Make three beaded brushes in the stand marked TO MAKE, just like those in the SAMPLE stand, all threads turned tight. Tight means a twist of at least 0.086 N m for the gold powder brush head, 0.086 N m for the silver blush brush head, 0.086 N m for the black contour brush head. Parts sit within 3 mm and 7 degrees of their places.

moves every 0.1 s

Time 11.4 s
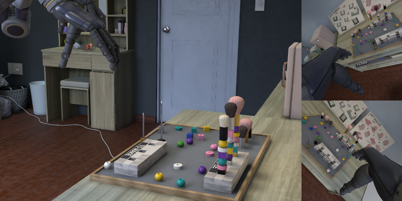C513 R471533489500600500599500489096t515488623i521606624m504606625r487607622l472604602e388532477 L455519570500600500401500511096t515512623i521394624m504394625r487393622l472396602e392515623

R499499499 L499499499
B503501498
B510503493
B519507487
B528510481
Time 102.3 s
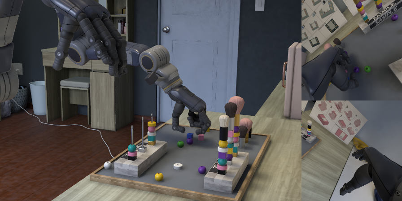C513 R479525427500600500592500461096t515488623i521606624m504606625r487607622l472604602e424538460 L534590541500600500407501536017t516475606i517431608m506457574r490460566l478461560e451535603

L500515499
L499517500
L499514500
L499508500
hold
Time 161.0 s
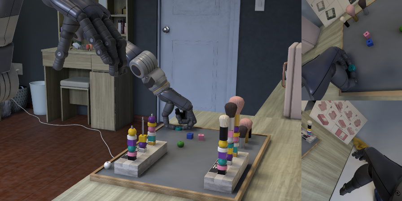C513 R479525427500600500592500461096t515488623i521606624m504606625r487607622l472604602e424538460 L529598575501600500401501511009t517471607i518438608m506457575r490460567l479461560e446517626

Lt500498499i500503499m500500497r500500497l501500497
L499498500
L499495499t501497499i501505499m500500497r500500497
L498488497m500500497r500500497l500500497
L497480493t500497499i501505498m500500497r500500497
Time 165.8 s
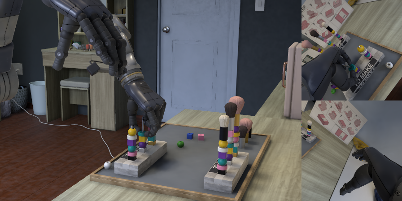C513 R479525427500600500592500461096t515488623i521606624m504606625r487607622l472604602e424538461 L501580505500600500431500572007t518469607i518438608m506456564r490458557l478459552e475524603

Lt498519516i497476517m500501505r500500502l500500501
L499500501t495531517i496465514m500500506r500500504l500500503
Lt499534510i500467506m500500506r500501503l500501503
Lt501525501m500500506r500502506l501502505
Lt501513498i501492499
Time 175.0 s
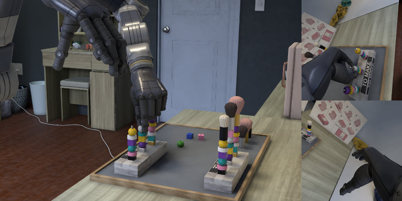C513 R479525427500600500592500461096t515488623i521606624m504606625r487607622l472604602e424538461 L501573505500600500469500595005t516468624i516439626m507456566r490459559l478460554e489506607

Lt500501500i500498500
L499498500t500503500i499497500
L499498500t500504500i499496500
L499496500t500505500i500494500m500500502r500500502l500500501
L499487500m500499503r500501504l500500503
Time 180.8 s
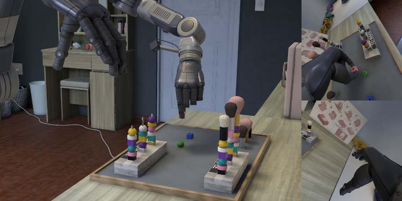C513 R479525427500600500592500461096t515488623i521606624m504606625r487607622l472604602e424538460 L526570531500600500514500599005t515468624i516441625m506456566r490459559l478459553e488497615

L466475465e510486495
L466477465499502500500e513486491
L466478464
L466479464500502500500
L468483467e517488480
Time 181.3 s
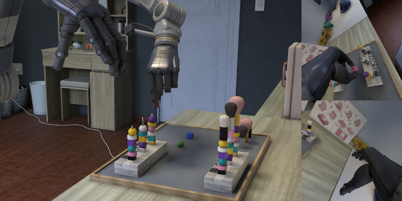C513 R479525427500600500592500461096t515488623i521606624m504606625r487607622l472604602e424538460 L508558511500600500518500598005t515468624i516441625m506456566r490458558l478459553e496489610

L472488471e515491480
L481497481e510496485
L489504491499501501500e505501490
L496504497e501504496
L499501500500500500500e500503499
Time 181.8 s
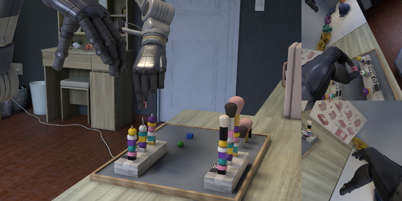C513 R479525427500600500592500461096t515488623i521606624m504606625r487607622l472604602e424538461 L501558504499600500519500598005t515468624i516441625m506456566r490458558l478459553e500486604

hold
hold
L499506500500499500500
L499513500500498500500
L498514500
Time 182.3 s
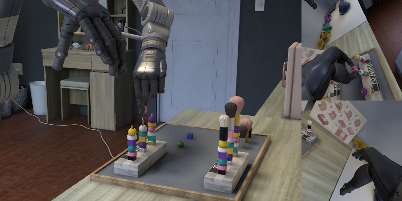C513 R479525427500600500592500461096t515488623i521606624m504606625r487607622l472604602e424538460 L501562504499600500517500599005t515468624i516441625m506456566r490458558l478459553e500488603

L499511500
L499509500
L499510500
L499512501
L498512501
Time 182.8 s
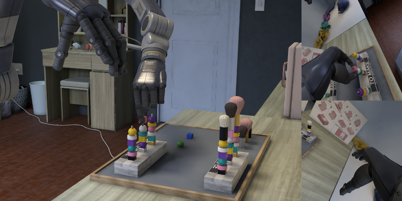C513 R479525427500600500592500461096t515488623i521606624m504606625r487607622l472604602e424538460 L501568504499600500517500599005t515468624i516441625m506456566r490458558l478459553e499492603

L499507501
hold
hold
hold
Lt500497499i500503499
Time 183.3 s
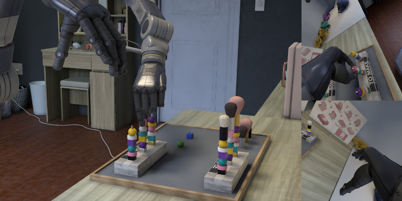C513 R479525427500600500592500461096t515488623i521606624m504606625r487607622l472604602e424538460 L501569504500600500517500599005t515468624i516441625m506456566r490458558l478459553e499494603

L499498500t500499500i500501500e502496498
Lt500502500i500498500
L499498500t500503500i500497500
L499498500t500504500i500496500
L499496500i499496500m500500501
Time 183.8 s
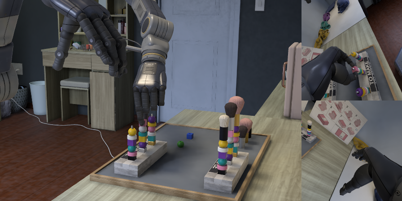C513 R479525427500600500592500461096t515488623i521606624m504606625r487607622l472604602e424538461 L501568504500600500517500599010t515472624i516437625m506456565r490458558l478459553e499492602

L499492500i499497500m500501503r500500502l500501502
L499487500i499498500m500502504l500500503
L499484500i500498500m500502504r500503504l500502505
L498485500m500501503r500502504
L499491500m500500502l501501503
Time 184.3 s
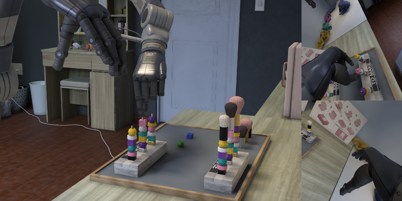C513 R479525427500600500592500461096t515488623i521606624m504606625r487607622l472604602e424538461 L501562504500600500517500599012t515473624i515434625m506458571r490461563l478461558e500489603

L499497500500499500500m500500502r500500502
Lr500500502l501500502
Lm500499502l500500501
Lr500499501
Lr500499501
Lm500499501
Lm500499501
L499500501
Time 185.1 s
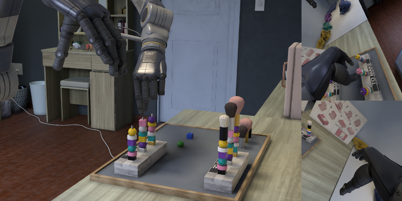C513 R479525427500600500592500461096t515488623i521606624m504606625r487607622l472604602e424538461 L501562504500600500516500599013t515473624i515433625m506457574r490460566l479461560e500489603

hold
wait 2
Lt500501500i500498501m500500501
Lt500509501i500489502m499499509
Lt500523502i502479502m498486535
Lt501530501i505470500m497457548
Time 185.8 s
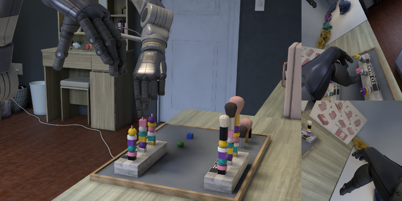C513 R479525427500600500592500461096t515488623i521606624m504606625r487607622l472604602e424538461 L501562505500600500516500599038t515488626i516417628m505452598r490460566l479461560e499489604

Lt500530497i507473497m499443539
Li506482496m502457516
Lm503476502
Lt500504499m502489499
hold
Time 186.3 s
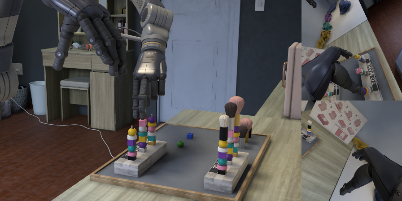C513 R479525427500600500592500461096t515488623i521606624m504606625r487607622l472604602e424538461 L501562505500600500516500599096t515512623i523398626m506396625r490460566l479461560e499489604

Li501496499
hold
L503499503t500492501i501507500m500509500
L510499508500499500500t500488502i500511501m500513501
L521500514500495500500t500487501i500513500m500513500e495499510
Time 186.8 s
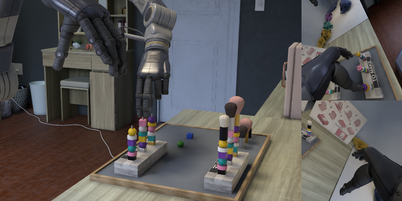C513 R479525427500600500592500461096t515488623i521606624m504606625r487607622l472604602e424538461 L504561507500600500515500599084t515503624i524405626m506404626r490460566l479461560e499489605

L531502521500490500500t500487500i500511500m500512500e492499514
L538502526500485500500t500490500i500511500m500512500e489500517
L540502528500483500500t500488500i500512500m500512500e489500516
L541503528500483499500t500488500i500511500m500512500e491500512
L541503527500484499500t500489500i500512500m500512500e492501510
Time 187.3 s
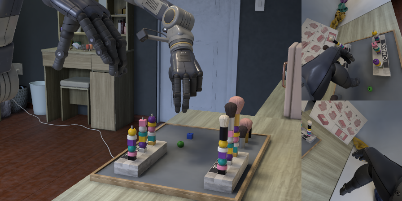C513 R479525427500600500592500461096t515488623i521606624m504606625r487607622l472604602e424538460 L526563521500600500486500599048t515485625i524423626m506422625r490460566l479461560e493489613

L541504527500484500500t500490500i500505500m500505500e494502507
L541504527500483500500t500498500i500505500m500505500e496502504
L541504528500483499500t500497500e497503502
L540505528500483499500t500499500m500502500e499502500
L540506527501483500500t500493499i500504499m500503499r500500498l500500498
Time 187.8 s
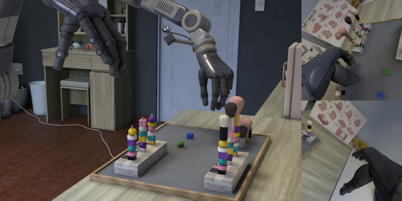C513 R479525427500600500592500461096t515488623i521606624m504606625r487607622l472604602e424538461 L549566536500600500456500590035t515479625i524430626m506429625r490460566l479461559e490490616

L541506527501483500500t500498500i500501500m500501500r499500500l501500500
L540507526500484499500t500499500r500500501
L540508527500484499500i500498500l500500501e505506491
L539510526500484499500i500499500e509504487
L537511524500484499500
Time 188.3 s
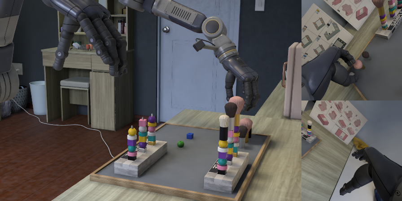C513 R480525427500600500592500461096t515488623i521606624m504606625r487607622l472604602e424538461 L571571551500600499431500572032t515477624i524430625m506430625r490460566l478461560e493493612

L528514519501488499500
L516515512
L507512505
hold
L499500499500500500500
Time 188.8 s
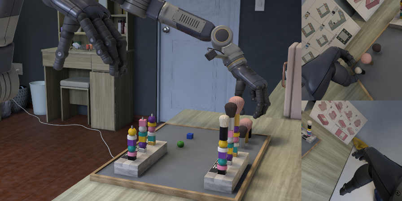C513 R479525427500600500592500461096t515488623i521606624m504606625r487607622l472604602e424538460 L578577556500600500425500566032t515477624i524430625m506430625r490460566l478461560e495498606

hold
hold
L498506500
L498513500
L498515499
L498512499
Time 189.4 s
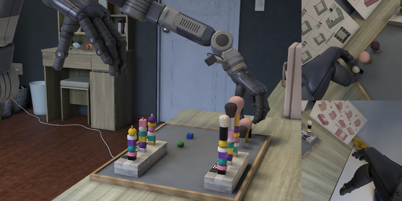C513 R479525427500600500592500461096t515488623i521606624m504606625r487607622l472604602e424538461 L578582556500600500425500567032t515477624i524430625m506430625r490460566l478461560e495501603

L498506500
hold
L499499500
hold
Lt500495500i500504500m500504500
Li500510500m500505500
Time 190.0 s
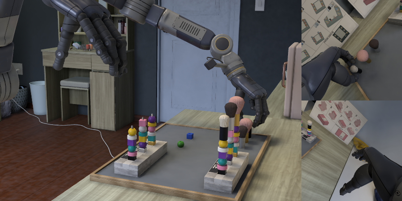C513 R479525427500600500592500461096t515488623i521606624m504606625r487607622l472604602e424538461 L578584556500600500425500566028t515475624i524432625m506432625r490460566l478461560e494502603

Lt500495500i500505500m500505500
Lt500495500i500506500m500505500
Lt500496500m500505500
Lt500496500
Lt501495499i499503499m500502499r500500499
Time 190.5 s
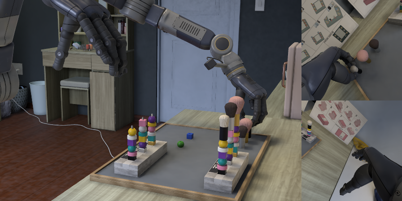C513 R479525427500600500592500461096t515488623i521606624m504606625r487607622l472604602e424538461 L578584556500600500425500566017t515470625i524438626m506438626r490460566l478461560e494502603

Lt501488496i499506498m500504497r500500497l501500497
Lt501487496m500505497
L499497500t501490497r500500497
L498494500t501489497i499508498m499507498r500500497l501500497
L498484499t501488497
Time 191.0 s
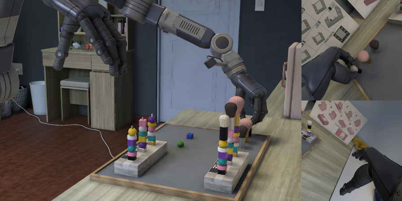C513 R480525427500600500592500461096t515488623i521606624m504606625r487607622l472604602e424538461 L578583556500600500425500566014t515468624i524439625m506438625r490460562l479461556e494502603

L497473498r500500497e503481511
L494460496500499500500i498506498m500505498r500500497l500500498e502470517
L488451491500498500500t501490497i499505498l500500498e500463520
L480450485500498500500t501492498m500503499r500499497e499459519
L473455480500498500500i499504499l500499499e500458514
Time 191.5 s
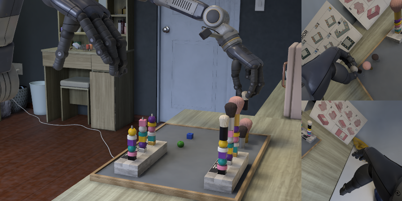C513 R479525427500600500592500461096t515488623i521606624m504606625r487607622l472604602e424538461 L572560551501600500424500565014t515469624i524440625m506439625r491460558l479461553e495485613

L467462475500497500500t500493498r499499499e500459509
L462469472500497501500r499498499e501462504
L459475469499498501500m500503499l500499500e501467500
L457480467499498501500t501494498r500499500
L456485466500497501500
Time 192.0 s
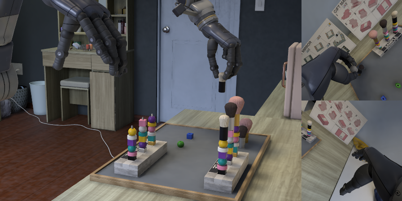C513 R479525427500600500592500461096t515488623i521606624m504606625r487607622l472604602e424538461 L551545535500600500421500561015t515469624i524439626m506439625r490458557l478459552e494465615

L455489466500497500500t501493498
L456491465499497500500t501491498e508503489
L456495465500497501500t501490497i499505498m500504498r500499499l500500499e512506484
L455497465500497501500l500499499e515509478
L455499466500498500500e516513474
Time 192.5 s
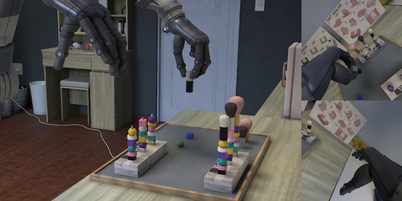C513 R480525427500600500592500461096t515488623i521606624m504606625r487607622l472604602e424538461 L528542516500600500418500557014t515468624i524439625m506439625r490457557l478458551e500466608

L455502466500498500500t501489497i499506498e518516468
L454504466500497500500t501488497i499507498m500505498e518518462
L455506466t501487496m500506498e517518457
L456508466500498500500e514521451
L458510469500498501500e510520451
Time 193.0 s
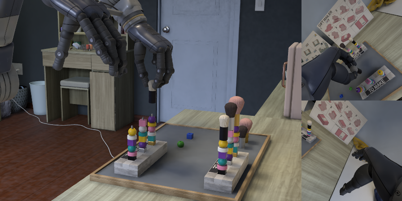C513 R479525427500600500592500461096t515488623i521606624m504606625r487607622l472604602e424538460 L504546498500600500416500554014t515468624i524440625m506439625r490457556l478458551e508476587

L463511473500498501500t501488497e506517455
L475512482500499500500
L486511491t500489497m500505498
L494507497t500490497i499506498
L498502500m500504498
